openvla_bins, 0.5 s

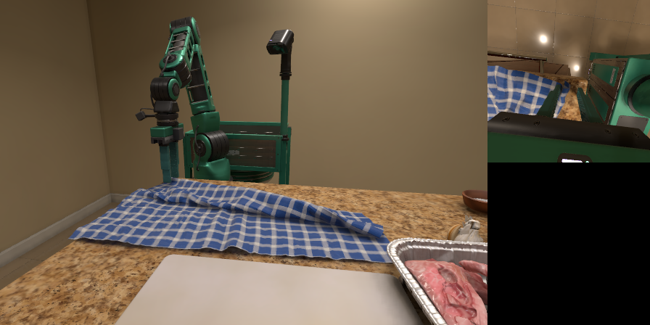R -235 45 945, 0 97 25, 24 -24 94, 43. Camera 1207, 0 -97 -25

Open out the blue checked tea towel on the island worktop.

152 88 113 128 133 130 87
